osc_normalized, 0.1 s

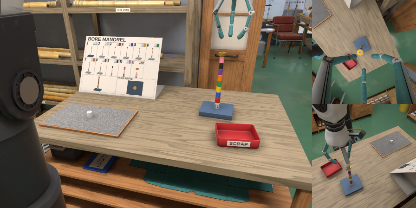R 654 -406 1075, 0 0 -100, 35 -94 0, 53, tips 0 -33 199, 28 16 200, -29 17 199. Camera -212 -249 1210, 89 12 -43, 13 -99 -2

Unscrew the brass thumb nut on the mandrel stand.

[0.001, 0.028, -0.032, 0.002, 0.001, -0.334, 0.39, 0.000, 0.000, 0.000, 0.000, 0.000, 0.000, 0.000, 0.000, 0.000]
